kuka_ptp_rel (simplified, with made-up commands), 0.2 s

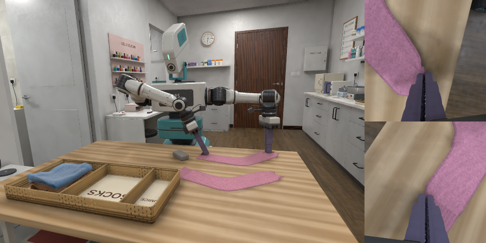R joints 109 -3 -110 91 -65 44 -19, 365 190 798, -5 44 -90, 98 21 5, 2. L joints 109 105 -103 121 -93 95 -61, 298 484 794, 6 2 -100, -97 -22 -6, 3. Torso joints 213. Base. Camera 1335 280 1137, -96 -20 -19, -20 98 -3

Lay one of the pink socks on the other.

R: PTP_REL {A1 0.97, A2 0.69, A3 1.40, A4 -0.18, A5 1.02, A6 1.55, A7 -0.61}
R: GRIP(3.9)
L: PTP_REL {A1 0.66, A2 -0.91, A3 2.35, A4 -0.69, A5 1.49, A6 2.55, A7 0.13}
L: GRIP(4.6)
